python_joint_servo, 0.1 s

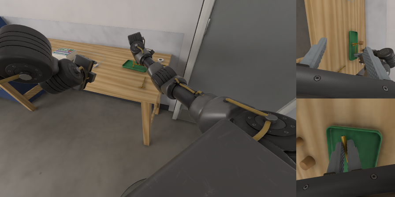R joints 67 13 -19 43 21 -98 -70, 755 -434 29, 17 -34 -92, -70 62 -36, 8. L joints 110 5 -94 107 -66 -41 42, 601 -74 195, 78 -38 -49, 16 -63 76, 68. Torso joints 577. Camera 117 -44 472, 57 -38 -73, -55 -83 0
right.servo_j([1.173, 0.235, -0.328, 0.755, 0.370, -1.716, -1.229])
right.gripper.move(0.008)
left.servo_j([1.911, 0.094, -1.636, 1.863, -1.153, -0.713, 0.736])
left.gripper.move(0.068)
torso.move(0.577)

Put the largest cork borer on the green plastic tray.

right.servo_j([1.163, 0.235, -0.327, 0.758, 0.372, -1.705, -1.225])
right.gripper.move(0.023)
left.servo_j([1.911, 0.095, -1.637, 1.864, -1.153, -0.714, 0.736])
